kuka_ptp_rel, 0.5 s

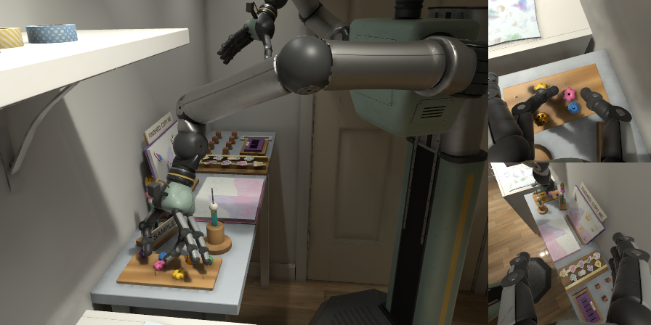R joints 15 103 32 142 -62 27 -153, 414 -234 372, 53 43 -73, 71 -69 11, 126, tips 0 -75 145, 23 74 147, 0 74 147, -23 74 147. L joints 98 9 -122 67 -75 -16 -71, 708 210 49, 39 45 -80, 75 -66 0, 34, tips 0 26 145, 23 -102 129, 0 -25 146, -23 -102 129. Torso joints 674. Camera 677 929 519, -20 -91 -37, -98 22 -2

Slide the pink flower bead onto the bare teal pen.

L: PTP_REL {A1 -2.13, A2 -0.90, A3 -0.64, A4 -1.41, A5 1.32, A6 -0.90, A7 0.28}
L: GRIP(34.2)
